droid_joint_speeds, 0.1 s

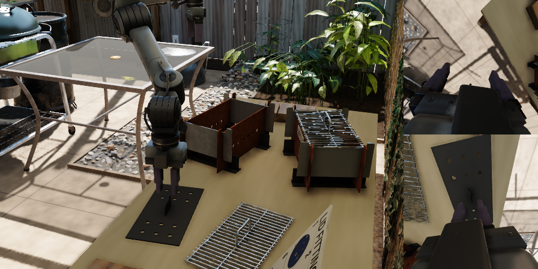R joints 11 18 89 52 29 -68 6, 97 -702 73, 0 0 -100, -84 54 0, 30. L joints 7 -2 -18 99 0 -107 18, 450 111 276, 0 0 -100, 0 -100 0, 94. Torso joints 678. Base. Camera -159 -1671 661, 31 86 -40, 94 -34 0

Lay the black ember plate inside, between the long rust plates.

[0.02, 0.16, 0.13, -0.46, -0.20, 0.32, 0.11, 0.68, 0.00, 0.00, 0.00, 0.00, 0.00, 0.00, 0.00, 0.00, 0.000, 0.000, 0.000, 0.00]
